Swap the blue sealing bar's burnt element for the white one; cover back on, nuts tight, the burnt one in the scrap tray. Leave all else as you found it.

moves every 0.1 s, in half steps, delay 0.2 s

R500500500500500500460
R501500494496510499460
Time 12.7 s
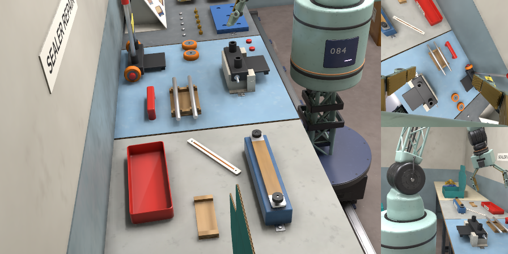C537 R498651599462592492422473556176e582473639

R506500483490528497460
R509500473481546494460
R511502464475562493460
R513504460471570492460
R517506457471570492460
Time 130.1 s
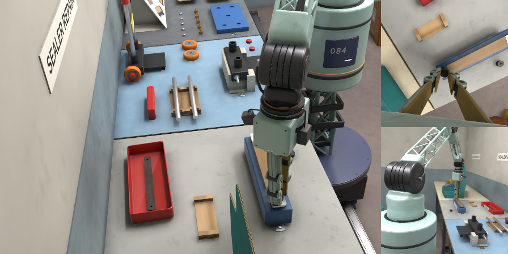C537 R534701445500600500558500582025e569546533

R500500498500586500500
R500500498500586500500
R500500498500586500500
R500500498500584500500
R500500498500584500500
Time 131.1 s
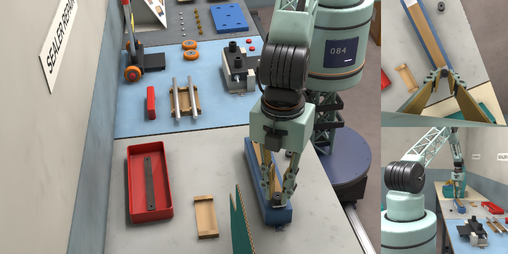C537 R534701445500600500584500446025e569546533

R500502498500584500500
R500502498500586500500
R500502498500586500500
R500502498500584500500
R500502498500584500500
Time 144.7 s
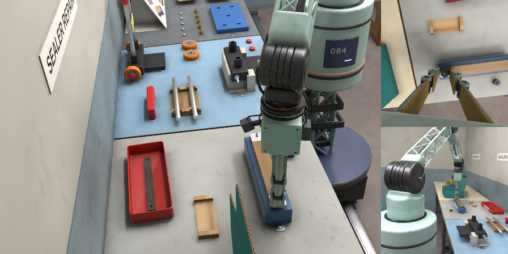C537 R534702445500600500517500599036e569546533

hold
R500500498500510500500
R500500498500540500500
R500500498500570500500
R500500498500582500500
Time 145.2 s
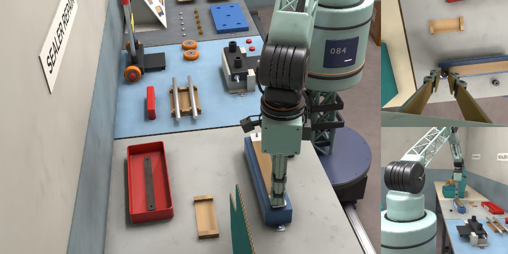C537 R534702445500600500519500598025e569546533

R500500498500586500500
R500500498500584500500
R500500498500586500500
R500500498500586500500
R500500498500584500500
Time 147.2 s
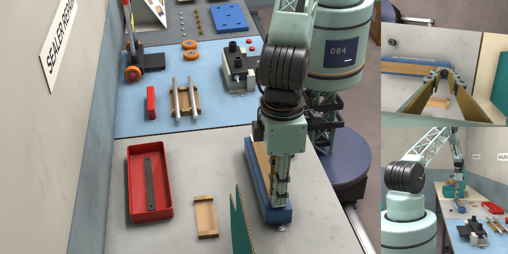C537 R534702445500600500496500400025e569546533

R498500498498586500500
R498500498498586500500
R500500498498586500500
R500500498500588500500
R500500498500590500500
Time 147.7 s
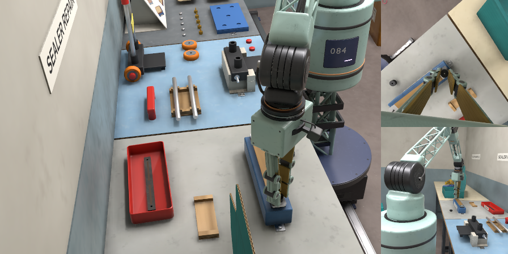C537 R534702445500600500428500430025e569546533

R498502500500588500500
R498502500498588500500
R500502500500570500500
R500500500500538500500
hold
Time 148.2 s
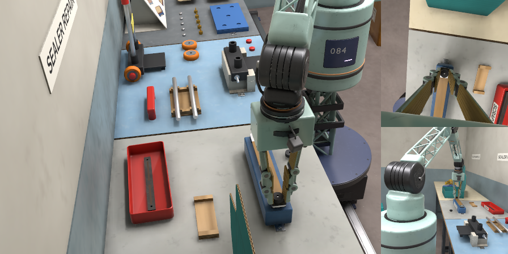C537 R534702445500600500400500500027e569546533

hold
R500500500500500502520
hold
hold
hold
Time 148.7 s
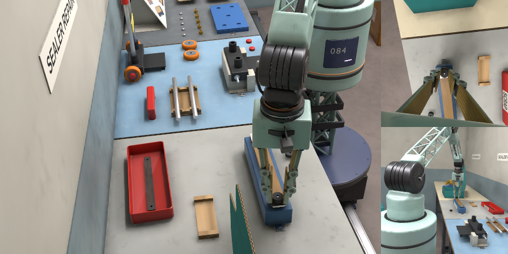C537 R534702445500600500401500516026e569546533

R500498500
R500480500
R500462502500498500500
R504464512500480500500
R507486523502458498500
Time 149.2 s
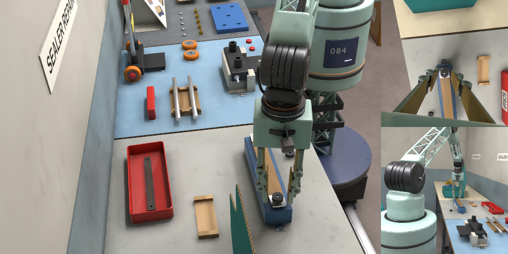C537 R534701445500600500401500516045e569545533

R510498533502438498500
R511496539500426500500
R514494543500418500500
R514494545502416500500
R514496545502418500500
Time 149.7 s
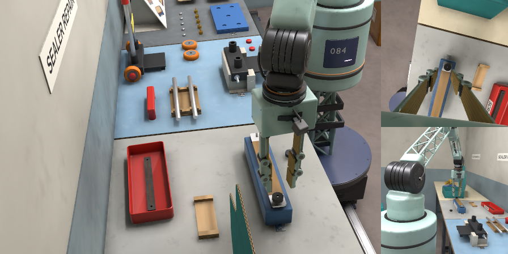C537 R536696451500600500403500475045e571538538

R514496543502418500500
R514494543502418500500
R514496543502418500500
R514496545502418500500
R514496543504418499500
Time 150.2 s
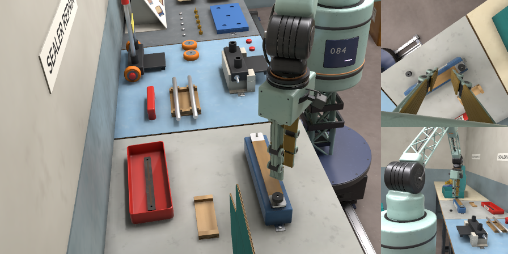C537 R540695463499600499447499415045e572529544

R514498543504418499500
R514496543502418500500
R514500545502418500500
R514504543502418500500
R514508543504418499500
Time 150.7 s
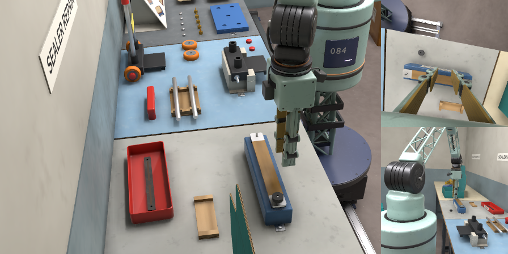C537 R543694474500600499519499402045e574522549

R514508543502418500500
R514508543502416500500
R514506545502416500500
R514506543502418500500
R514508543502420500500
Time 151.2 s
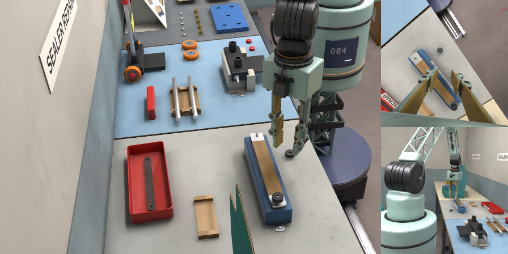C537 R547695486500600499582500442045e575518553

R514508543502418500500
R514508545502418500500
R512508543502418500500
R511514541502422500500
R510536531502442500500
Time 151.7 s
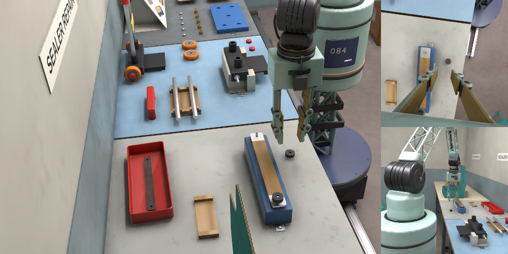C537 R551697497500600499599500514045e576514557

R507556519502466500500
R501550506502484500500
R500528502
hold
hold
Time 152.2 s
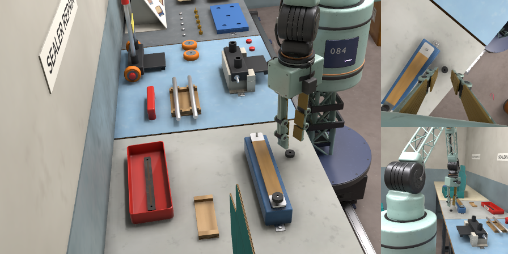C537 R552707504500600500583500556045e574517554

hold
R500500500
hold
R500508500
R500520500
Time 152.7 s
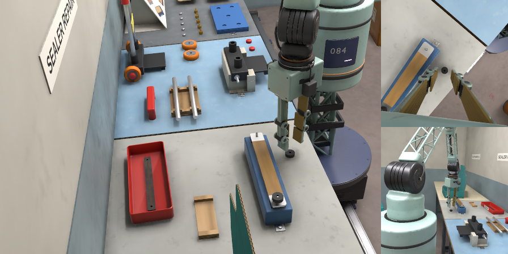C537 R553708504500600500583500556045e574518553

R500534500
R500542502
R500536500
R500524500
R500512500
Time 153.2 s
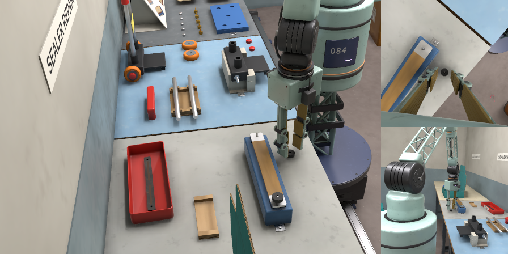C537 R553715504500600500583500556045e572523550

hold
hold
R500498500500500500469
hold
hold
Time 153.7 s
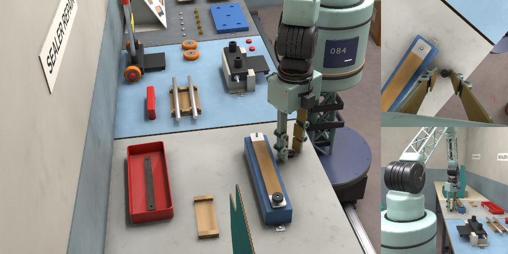C537 R553718504500600500583500556045e571525548

hold
hold
hold
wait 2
R500482500
R500462500
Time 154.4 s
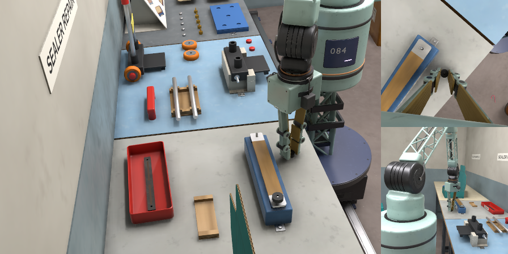C537 R553717504500600500583500556025e571525548

R500434502
R500420502500498500500
R498424502502488500500
R494442501502474500500
R482464502502450500500
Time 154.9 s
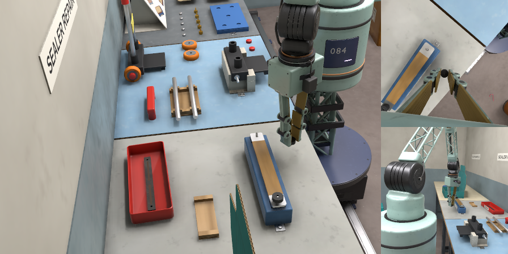C537 R553703504500600499582501557025e574516555

R471472506502432500500
R463482507500424500500
R461488507500424500500
R461492509500424500500
R461494509500422500500
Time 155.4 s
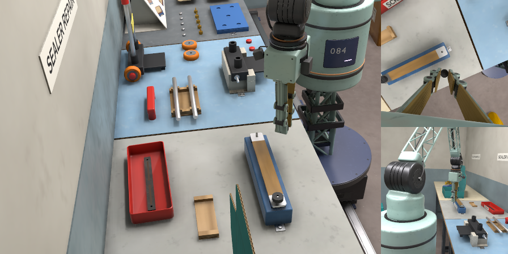C537 R546695505500600500542500591025e574510562

R461498509500422502500
R463502509500422502500
R465504507500420502500
R463504507500420502500
R467508508500428502500
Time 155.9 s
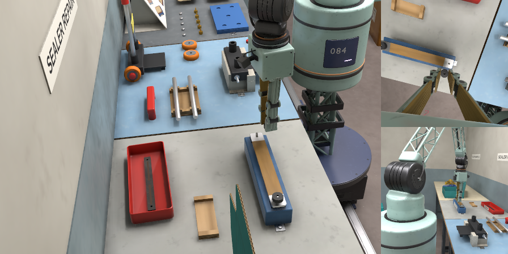C537 R536694508501600500472500596025e567511565

R473512508500440502500
R482516504500460502500
R490514501500482500500
R498508500
R500502500
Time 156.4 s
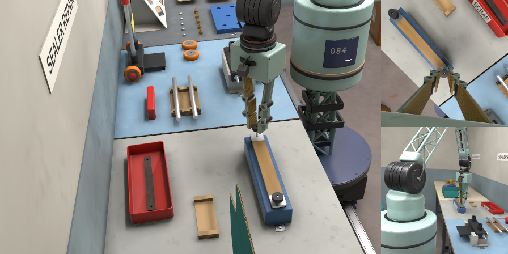C537 R529697509500600500427500569025e562513565

hold
hold
R500504500
R500506500
R502506500
R502504502
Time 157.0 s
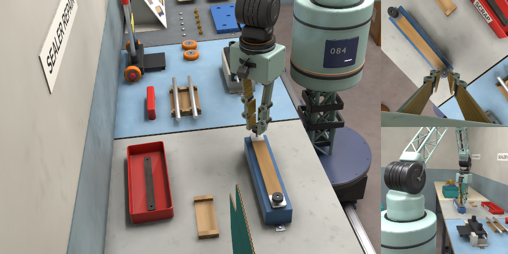C537 R529698509500600500427500569025e562514564

hold
R498504502500498500500
R498502500
R498502498
R500502498
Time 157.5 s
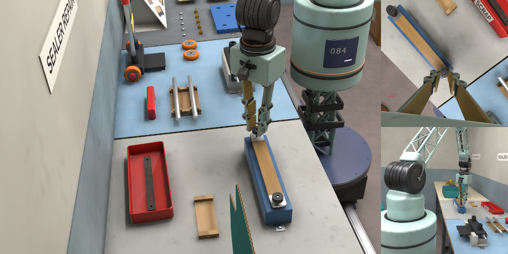C537 R529699509500600500427500568025e561514563

R502504498
R502510500
R500514500498506500500
R500512500500536500500
R500504500500566500500
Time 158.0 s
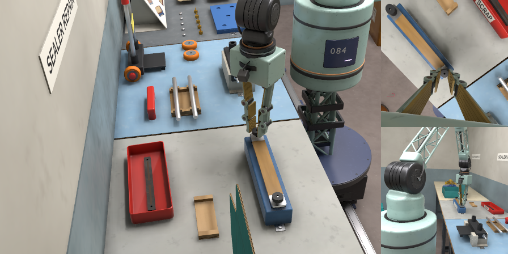C537 R529700509500600500427500568025e561515563

R500504500500582500500
R500504500500584500500
R500504500500586500500
R500504500500586500500
R500504498500586500500
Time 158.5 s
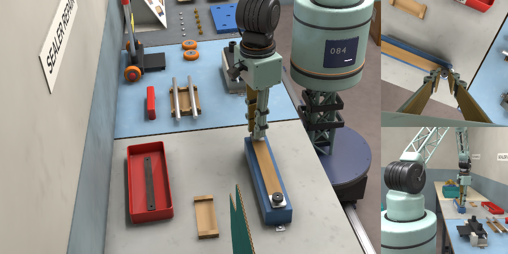C537 R529701509500600500473500596025e561516562

R500504498500586500500
R500504498498584500500
R500504498500584500500
R500504498500586500500
R500504498498586500500
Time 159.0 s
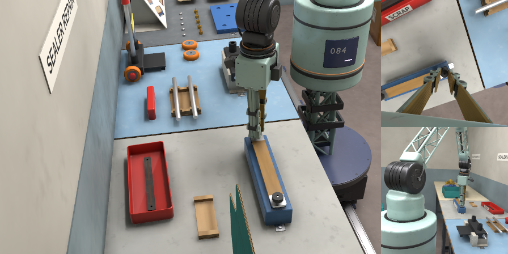C537 R529701509500600500548500588025e561516562

R500504498498584500500
R500504498498584500500
R500504498500584500500
R500504498500586500500
R500504498498586500500
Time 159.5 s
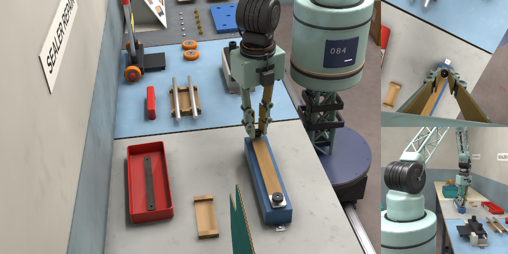C537 R529701509500600500596500529025e561516562

R500504498498586500500
R500504498500584500500
R497504496500586500500
R498504498498586500500
R498504498498586500500
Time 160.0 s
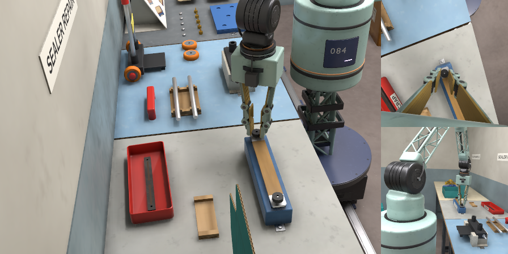C537 R529701509500600500589500454025e561516562

R498504498500584500500
R498504498500584500500
R498504498498586500500
R498504498498586500500
R498504498500584500500
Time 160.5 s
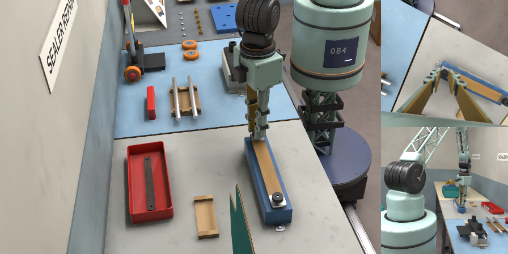C537 R529701509500600500531500405025e561516562

R498504498500584502500
R498504498500586502500
R498504498500586500500
R498504500498586500500
R498504500500584500500
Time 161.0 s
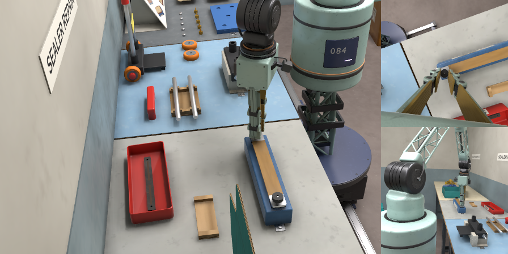C537 R529701509500600500456500410025e561516562

R498504500500584500500
R498504500500586500500
R498504500500586500500
R498504500500586500500
R500504500500584500500
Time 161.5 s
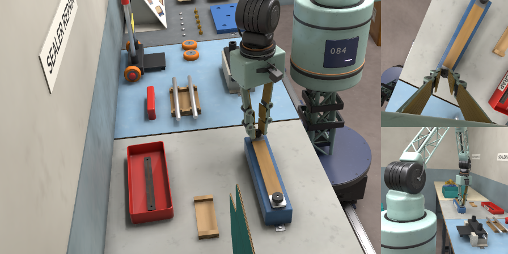C537 R529701509500600500406500467025e561516562

R500504500500574500500
R500504500500544500500
R500504500500516500500
hold
hold
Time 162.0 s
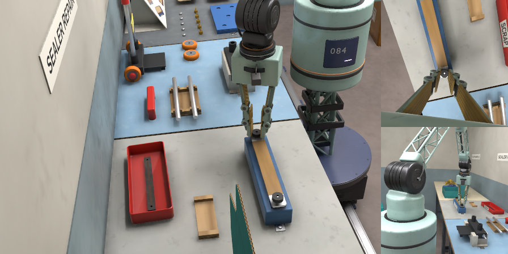C537 R529701509500600500405500531025e561516562

R500504500500500500511
hold
hold
hold
hold
hold
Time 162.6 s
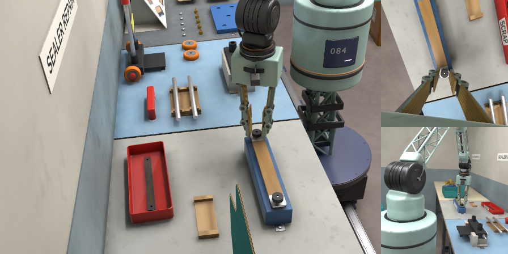C537 R529702509500600500405500533036e560516562

R500500500500488500500
R500500500500458500500
R500500500500430500500
R500500500500418500500
R500500500500416500500
